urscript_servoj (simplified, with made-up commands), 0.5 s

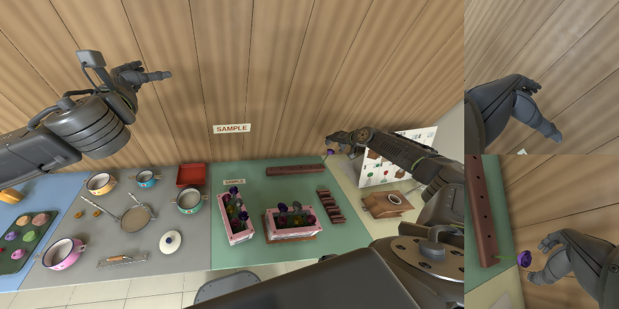R joints 45 75 -62 60 99 -28 -54, 523 -636 188, 14 -41 -90, 94 35 -1, 47, tips 13 10 105, 20 69 105, 5 69 105, -8 34 55, -18 33 50. L joints 88 45 -72 132 15 -78 165, 539 61 591, 67 -74 -4, -74 -67 1, 81, tips 13 10 103, 18 -89 104, 3 -90 105, -11 -90 102, -24 -88 86. Torso joints 857. Base. Camera 130 -21 725, 65 -16 -75, -25 -97 0
right: servoj([0.7822, 1.3042, -1.0790, 1.0519, 1.7346, -0.4898, -0.9448])
right: rq_move(108)
right: set_thumb([0.013, 0.010, 0.105])
right: set_index([0.020, 0.069, 0.105])
right: set_middle([0.005, 0.069, 0.105])
right: set_ring([-0.008, 0.034, 0.055])
right: set_little([-0.018, 0.033, 0.050])
left: servoj([1.5355, 0.7929, -1.2622, 2.3077, 0.2549, -1.3576, 2.8876])
left: rq_move(0)
left: set_thumb([0.013, 0.010, 0.103])
left: set_index([0.018, -0.089, 0.104])
left: set_middle([0.003, -0.090, 0.105])
left: set_ring([-0.011, -0.090, 0.102])
left: set_little([-0.024, -0.088, 0.086])
set_torso([0.857])
set_base([0.000, 0.000, 0.0000])

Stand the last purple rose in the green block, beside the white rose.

right: servoj([0.7634, 1.2901, -1.0798, 1.0388, 1.7401, -0.4649, -0.9582])
left: servoj([1.5352, 0.7921, -1.2625, 2.3063, 0.2544, -1.3569, 2.8875])
